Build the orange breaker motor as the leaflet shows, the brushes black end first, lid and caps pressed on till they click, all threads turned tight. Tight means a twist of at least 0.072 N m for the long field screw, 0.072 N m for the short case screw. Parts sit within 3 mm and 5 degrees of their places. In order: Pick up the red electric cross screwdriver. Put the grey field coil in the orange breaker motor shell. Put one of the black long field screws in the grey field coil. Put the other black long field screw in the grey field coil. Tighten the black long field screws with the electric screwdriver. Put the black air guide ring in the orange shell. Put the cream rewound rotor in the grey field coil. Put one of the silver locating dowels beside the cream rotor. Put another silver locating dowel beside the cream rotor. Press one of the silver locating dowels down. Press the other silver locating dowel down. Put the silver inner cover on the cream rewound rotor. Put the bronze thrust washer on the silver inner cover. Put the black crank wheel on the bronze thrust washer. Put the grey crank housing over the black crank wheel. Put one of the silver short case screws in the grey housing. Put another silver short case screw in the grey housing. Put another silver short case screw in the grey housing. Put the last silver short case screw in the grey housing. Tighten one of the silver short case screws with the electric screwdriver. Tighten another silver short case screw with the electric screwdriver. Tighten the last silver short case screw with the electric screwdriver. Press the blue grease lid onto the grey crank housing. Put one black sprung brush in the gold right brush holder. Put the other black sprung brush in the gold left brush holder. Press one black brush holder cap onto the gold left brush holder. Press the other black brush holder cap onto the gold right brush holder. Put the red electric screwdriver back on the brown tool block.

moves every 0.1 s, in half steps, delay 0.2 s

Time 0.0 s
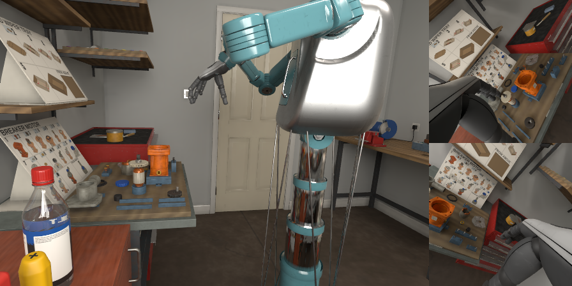C511 R496498569500600500402500518096t515488623i521606624m504606625e570484606 L494505479500600500598500483096t515512623i521394624m504394625e515468402

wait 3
Re496504500 Le498504501
R500498500 L500498500
R500498500e491510501 Le495508503
Re490512499 Le495510503
Re488514500 Le495512503
Re487514501 Le493510504
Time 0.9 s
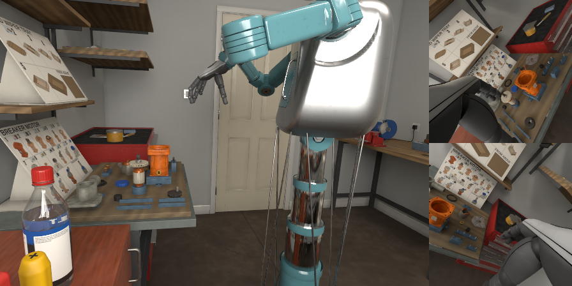C511 R496498569500600500402500518096t515488623i521606624m504606625e568486606 L494505479500600500598500483096t515512623i521394624m504394625e515470402

Re486516500 Le491514505
Re483516499 Le491516505
Re481518500 Le491516505
R500498500e480520498 Le490516506
Re478520499 Le488518507
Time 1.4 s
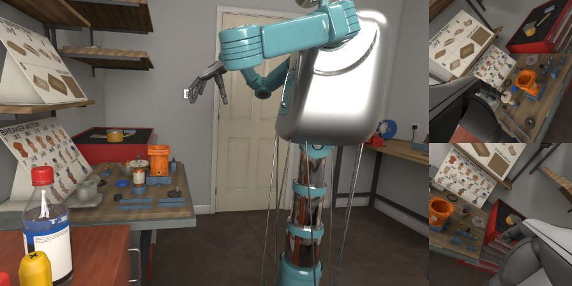C511 R496498569500600500402500518096t515488623i521606624m504606625e564490606 L494505479500600500598500482096t515512623i521394624m504394625e512473403

Re477520500 Le488520507
Re476522499 Le488520507
Re475520497 L500498500e487520510
Re475520497 Le487520510
Re476516499 Le487520510
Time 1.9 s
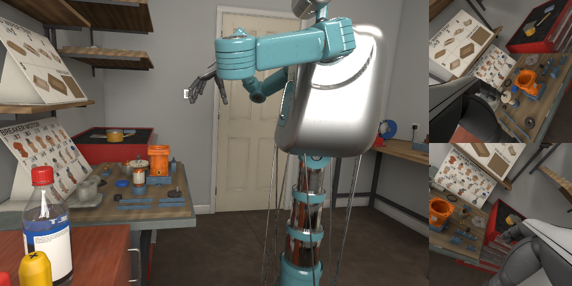C511 R496497569500600500402500518096t515488623i521606624m504606625e558496606 L494505479500600500598500483096t515512623i521394624m504394625e509479405

Re480508505 Le487518510
Re486496516 Le487518510
Re488492519 Le487518510
Re490492518 Le487516510
Re491494515 Le488510507
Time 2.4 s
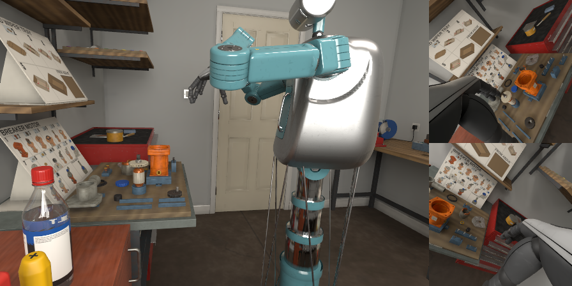C511 R496497569500600500402500518096t515488623i521606624m504606625e553497608 L494505479500600500598500482096t515512623i521394624m504394625e506484408

Re491494512 Le489504505
Re490496511 Le490502504
Re492496510 Le492500503
Re494498509 Le494498501
Re493498507 Le494500501
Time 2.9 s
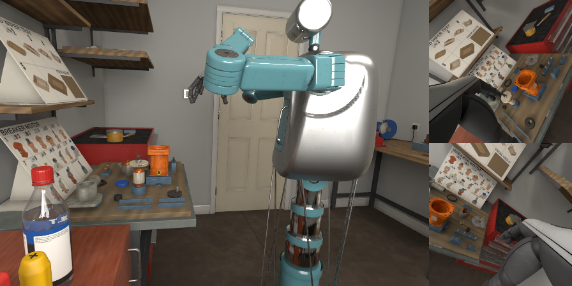C511 R496497569500600500402500518096t515488623i521606624m504606625e551496611 L494505479500600500598500482096t515512623i521394624m504394625e503485409

Re493500507 Le494502501
Re493500507 Le494502501
Re493500504 Le495502503
Re495500503 Le497502502
Re498500504 Le497500499
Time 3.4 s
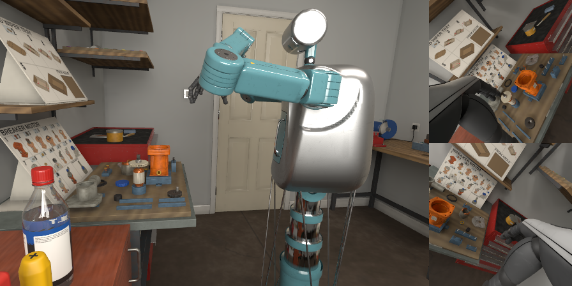C511 R496497569500600500402500518096t515488623i521606624m504606625e549495613 L494505479500600500598500483096t515512623i521394624m504394625e502486410

R500502500e498500504 Le498502501
Re494502501 L500502500e499504503
Re493506500 Le498508504
Re492506498 Le498508504
Re496504500 Le499504503
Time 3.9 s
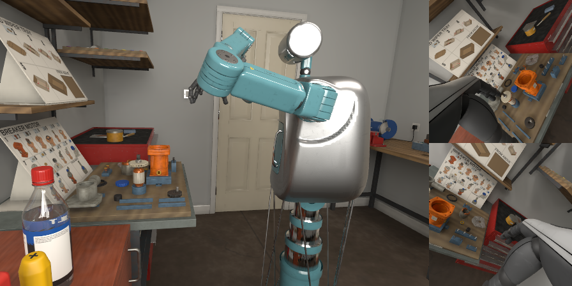C511 R496498569500600500402500518096t515488623i521606624m504606625e547496613 L494505479500600500598500483096t515512623i521394624m504394625e501486411

Re498502501 Le499504503
hold
R500502500e500502500 L500502500e501502497
Re500502500 Le502502499
R500504500
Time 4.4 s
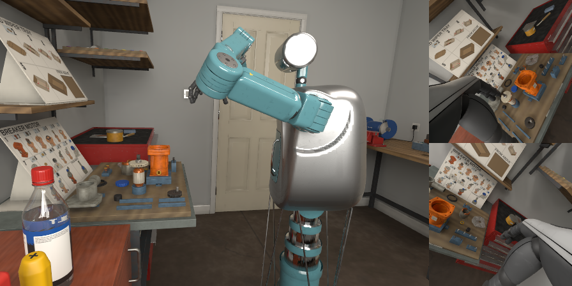C511 R496497569500600500402500518096t515488623i521606624m504606625e547496613 L494504479500600500598500482096t515512623i521394624m504394625e501487411

L498502501
hold
hold
R498502501
hold
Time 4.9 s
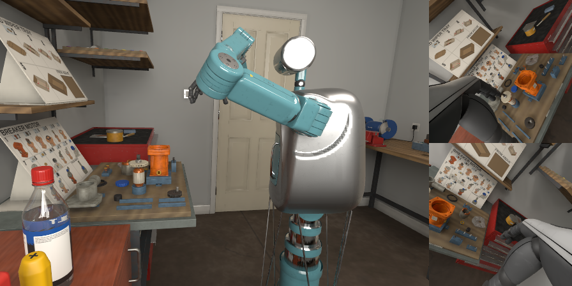C511 R497497569500600500402500518096t515488623i521606624m504606625e547496613 L494505479500600500598500482096t515512623i521394624m504394625e501487411

hold
L499500494m500501500
L492504465496498500500t500494501i500506501m500506500e516496462
L484506432493498500500t500489501i500511501m500512500e537488427
L479508409491496501500t500491501i500512501m500512500e553490406
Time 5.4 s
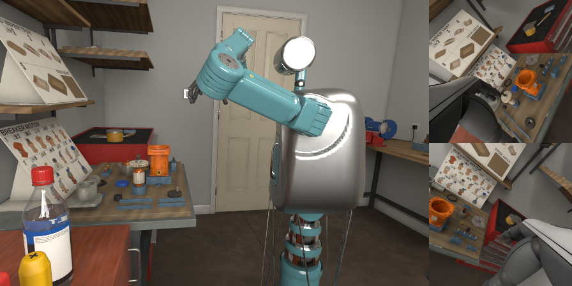C511 R496498569500600500402500518096t515488623i521606624m504606625e547496613 L493505477500600499599500483096t515511623i521396625m504395625e503487408

L476508400489496502500t500494500i500505500m500505500e565490403
L475510398488496500500e569496410
L475508395488496500500t500487501i500507501m500504500e565510420
L475510395489496502500t500498500i500502500m500502500e557526432
L475510395489496502500t500487501i500508501m500505500
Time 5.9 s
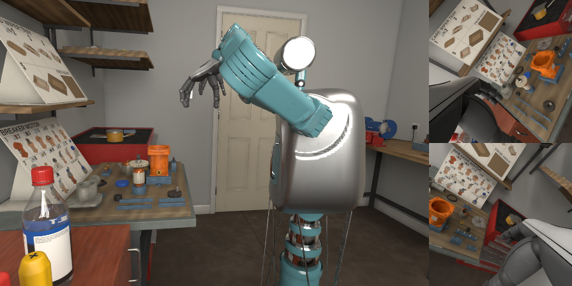C511 R496498569500600500402500518096t515488623i521606624m504606625e547496613 L487507450500599489599499486078t515499624i521407626m504405625e519486384

L474510396487496501500t500503499i500498499m500501500
L474508396487496501500
L475508398489494502500m500499500
L476510397489494502500
L475510395487496501500
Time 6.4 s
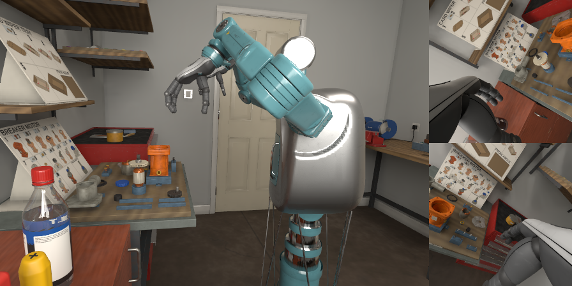C511 R496498569500600500402500518096t515488623i521606624m504606625e547496613 L480510422499598480600499490073t515497624i521409625m504409625e532497371

L474510396487496501500
L475510398487496501500
L476510397488496503500
L475508398489496502500
L475508403489496502500
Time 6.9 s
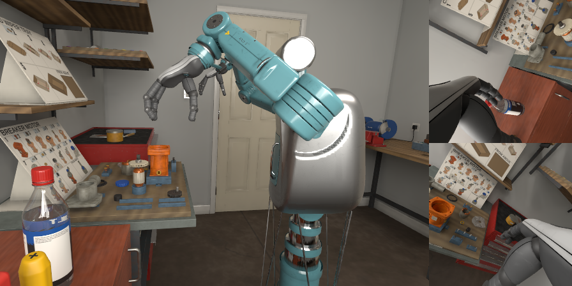C511 R496498569500600500402500518096t515488623i521606624m504606625e547496613 L474512393499595469600499494075t515498624i521408625m504408625e542505364

L479508412489496502500
L483508423489496502500
L484506437491498501500
L488504451494498501500
L493502474
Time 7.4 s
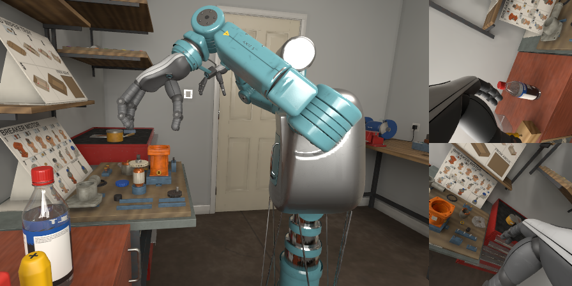C511 R496498569500600500402500518096t515488623i521606624m504606625e547496613 L468514371499592461600500497075t515498624i521408625m504408625e547508362

L497500492
hold
hold
B496499499
B484496496
B470493492
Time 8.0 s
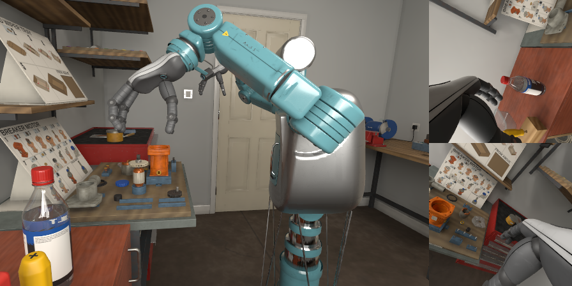C511 R496498569500600500402500518096t515488623i521606624m504606625e547496613 L467514367499592460600500498075t515498624i521408625m504408625e548508362

B462491490
B465491490
B477494493
B490500497
B493508498
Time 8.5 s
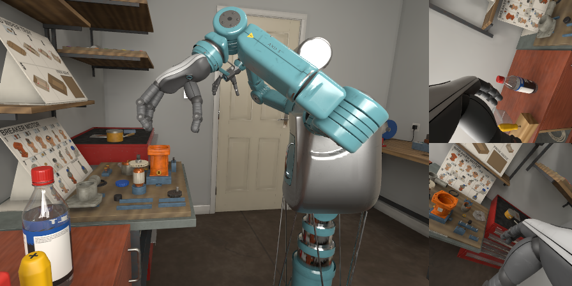C511 R517497573500600500402500521096t515488623i521606624m504606625e569496616 L481514372497592460600501495075t515498624i521408625m504408625e561508365

B485517495
B475526491
B466533488
B460538486
B457541485
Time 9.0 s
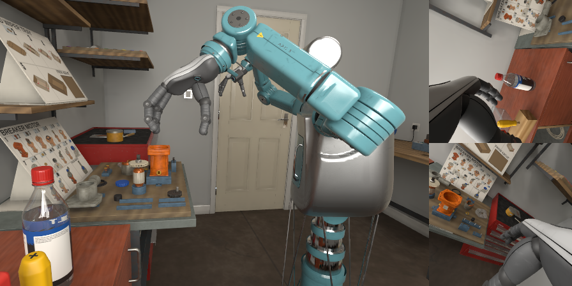C511 R525498565500600500403500523096t515488623i521606624m504606625e580496604 L485514365497592460600500493075t515498624i521408625m504408625e566508353

B458541485
B461538486
B466533488
B472527491
B481518494
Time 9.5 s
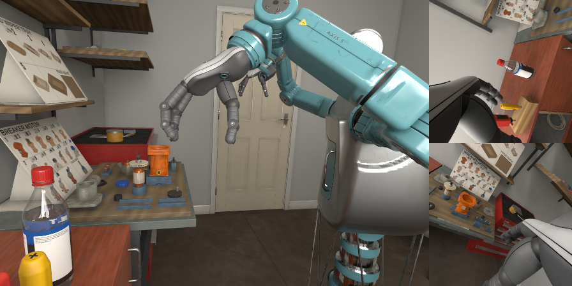C511 R547497543500600500404500528096t515488623i521606624m504606625e603496580 L496514345495592460599500487075t515498624i521408625m504408625e576508330

B491508497
B498507498
B500517495
B498533491
B495546489
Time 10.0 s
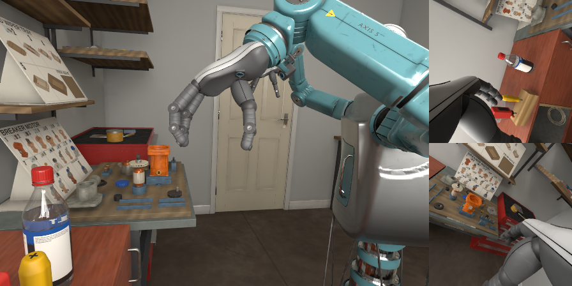C511 R553498536500600500405500530096t515488623i521606624m504606625e609497571 L498514339494591460599500485075t515498624i521408625m504408625e576508322

B494551487
B494549487
B495541489
B497528493
B498512497
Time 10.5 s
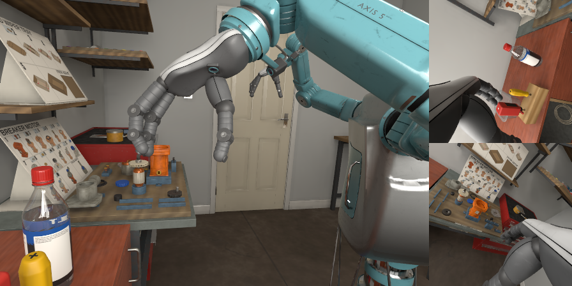C511 R551498514500600500406500535096t515488623i521606624m504606625e609496547 L488515320492592461598500481075t515498624i521408625m504408625e565508300

hold
hold
hold
hold
hold
